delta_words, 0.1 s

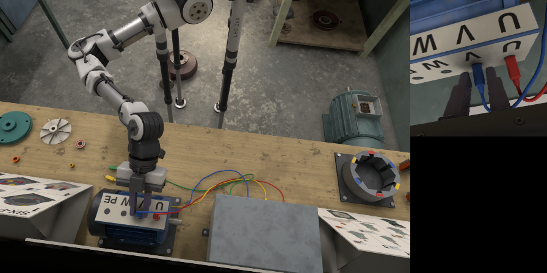R -139 662 128, -11 68 -72, 99 0 -15, 21. Camera 854, 4 89 46, 100 -4 0

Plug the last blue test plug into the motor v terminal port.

R right 0 tipaway 0 open 3
